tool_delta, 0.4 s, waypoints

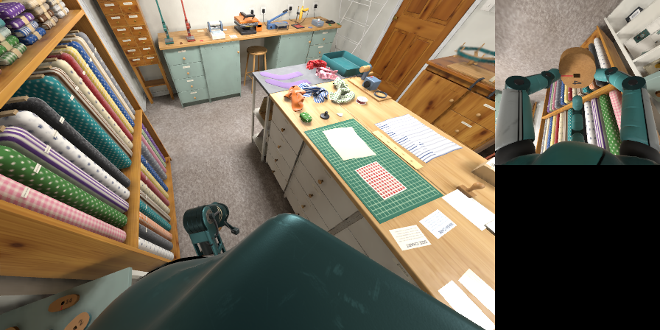R -156 674 220, -36 92 15, -82 -24 -51, 56, tips 0 -39 152, 33 19 152, -28 16 151. Base. Head -54 53. Camera 1581, 0 80 60, 100 0 0

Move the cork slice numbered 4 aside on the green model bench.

R501500499500500500485t500504499i497495499m500500500 B534501527
